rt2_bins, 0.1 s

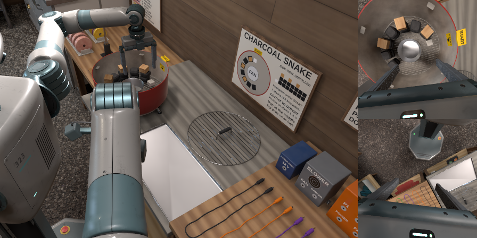R 383 -78 440, 0 0 -100, 0 100 0, 128. L 257 688 235, 0 0 -100, 87 49 0, 128. Base. Camera 511 -445 1034, -4 72 -70, 100 9 3

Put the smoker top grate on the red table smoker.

0 128 128 128 128 128 128 0 146 122 131 129 128 114 0 128 128 128
